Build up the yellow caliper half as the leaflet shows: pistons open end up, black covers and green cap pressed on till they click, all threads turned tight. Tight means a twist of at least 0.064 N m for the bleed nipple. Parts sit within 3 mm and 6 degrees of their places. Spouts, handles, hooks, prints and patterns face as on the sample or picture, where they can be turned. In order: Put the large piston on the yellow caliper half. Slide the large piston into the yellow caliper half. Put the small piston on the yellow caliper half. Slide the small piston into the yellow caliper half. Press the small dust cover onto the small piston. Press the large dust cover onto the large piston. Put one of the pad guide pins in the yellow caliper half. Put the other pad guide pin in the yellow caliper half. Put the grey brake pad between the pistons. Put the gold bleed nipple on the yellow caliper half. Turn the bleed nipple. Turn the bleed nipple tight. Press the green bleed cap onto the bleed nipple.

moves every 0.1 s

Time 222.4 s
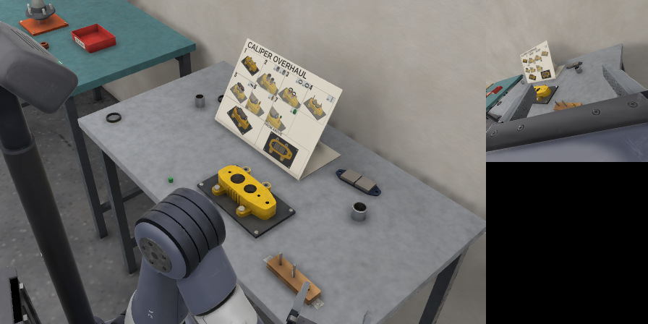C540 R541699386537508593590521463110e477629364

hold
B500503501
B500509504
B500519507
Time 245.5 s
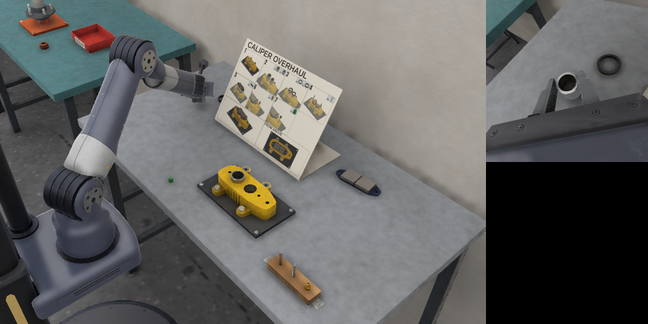C540 R462747637501561580600499499035e430656535

R516478455
R517487450500501500500
R517492449
R517493449500502500500
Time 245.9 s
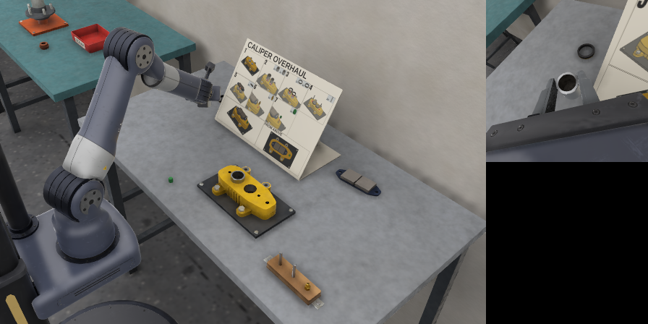C540 R469740617503560580600500497035e431646522

R518493448
R518493448500502500500
R519493447
R518493448500501500500
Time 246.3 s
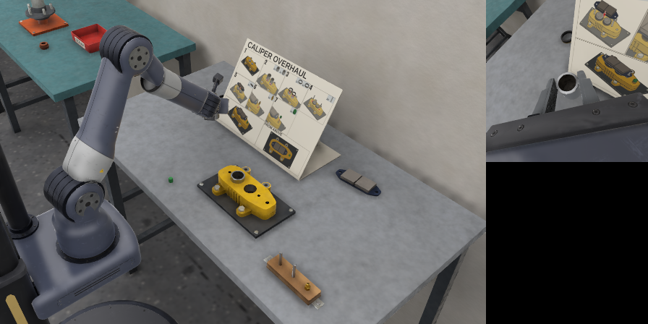C540 R476737595505560580600500494035e433639509

R518494449500501500500
R518494449500502500500
R518494448500502500500
R518494448
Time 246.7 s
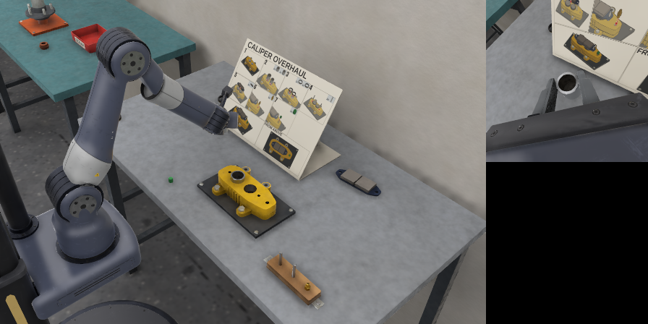C540 R483735576506560580600500492035e434635498

R519493448500501500500
R518493449500502500500
R518493449
R518494449500501500500
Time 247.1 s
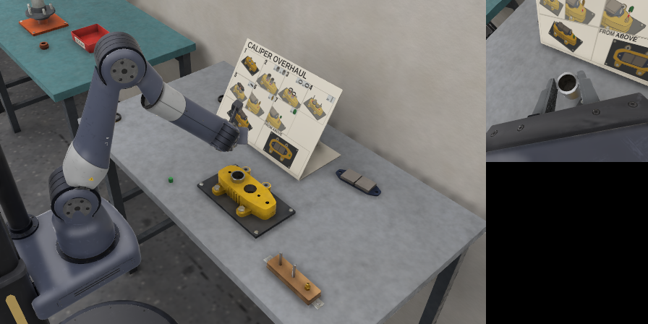C540 R491732551508560580600500490035e434633487

R519494448500502500500
R518494450
R518495449500501499500
R518498449499501499500
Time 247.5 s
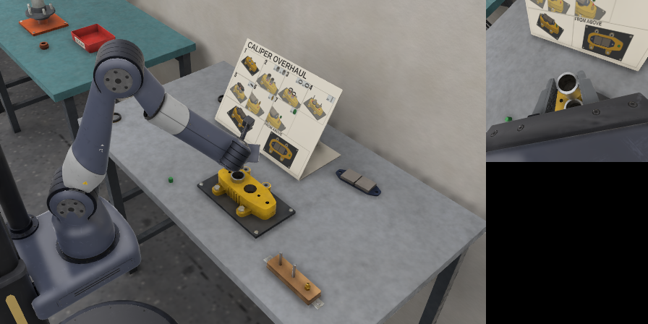C540 R499730529510560580599500488035e436633478

R515507456499502500500
R512515465
R507519481
R503518493
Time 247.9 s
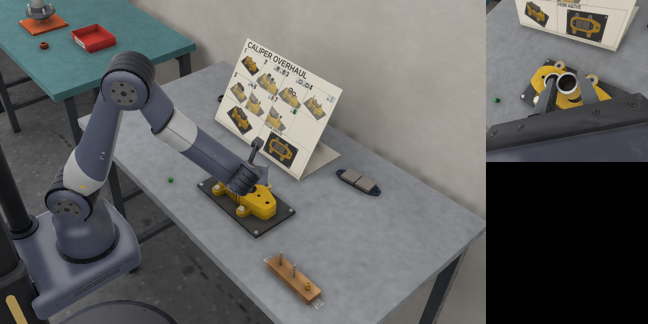C540 R504735514511560579599500486035e442636472

R500511500
hold
hold
hold
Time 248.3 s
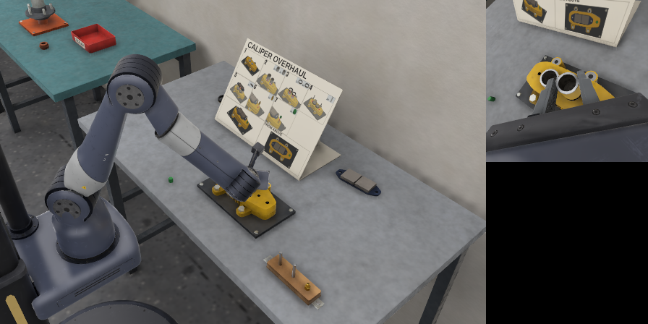C540 R504738514511561579599500486035e444637472

R500499499
hold
R499501500
R499503501
R499505501
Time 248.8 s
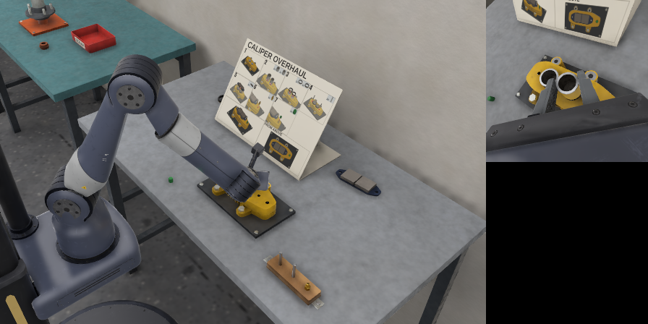C540 R504739514511560579599500486035e444638472

R499505500
R499505500
R499505499
R499505500
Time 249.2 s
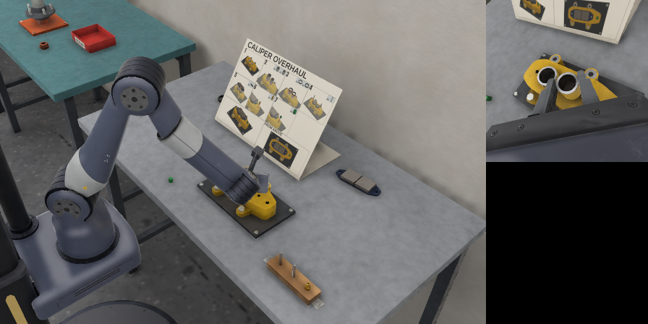C540 R504741515511560579599500486035e446639472

R500504500
R500505499
R500506499
R500508499
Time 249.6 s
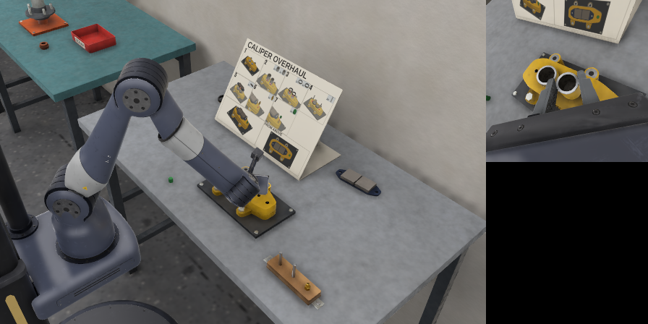C540 R503742515511560579599500487035e447640471

R500509499
R500510499
R500512499
R500512499
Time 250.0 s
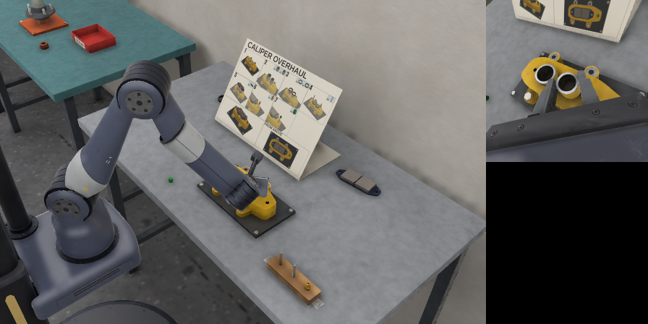C540 R503743515511559580599500487035e449641471

R500500500499500500500
hold
hold
R500497500500500500500
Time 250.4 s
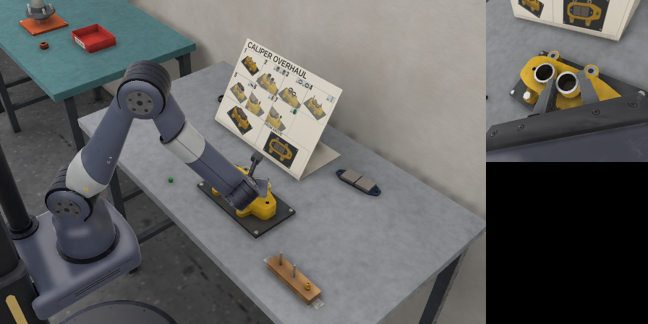C540 R504744514511560580599500486035e448641471

hold
hold
R500498499499500500510
R500496498499500500507
R500490499
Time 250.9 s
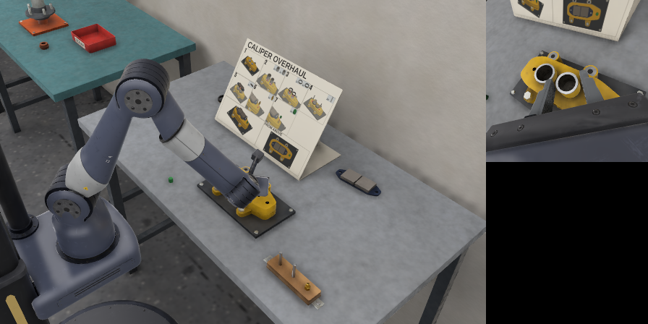C540 R504743514511560579599500486042e448640471

R499486501
R499489502
R499495501
hold
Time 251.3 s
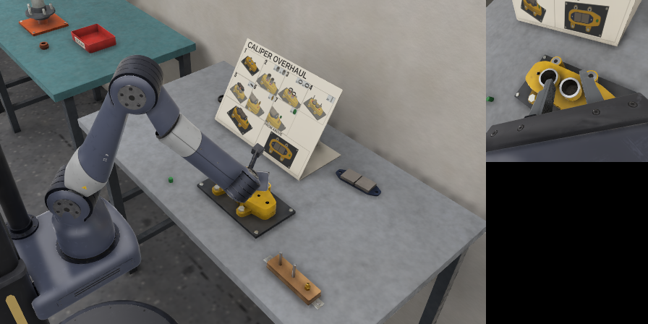C540 R504739515511560579599500486042e445638472

hold
R500500499500500500481
hold
hold
R499500500
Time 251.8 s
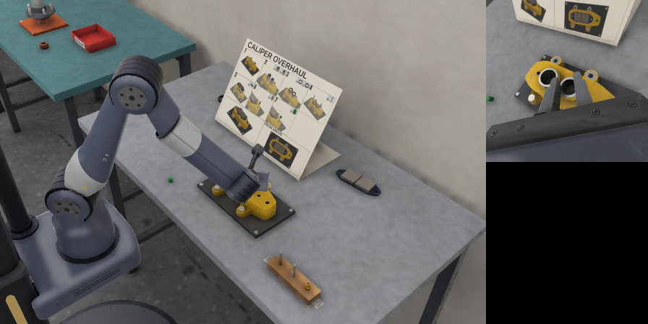C540 R504739515511560579599500486023e445638472

hold
R499504500
R500508500
R500510500
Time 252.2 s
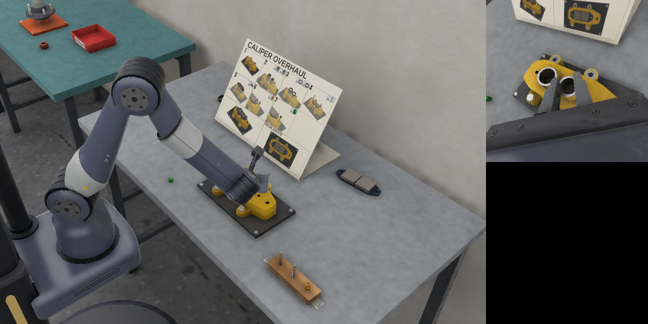C540 R504741515511560579599500486023e446639472

R499512499
R499516500
R498519501
R498520502
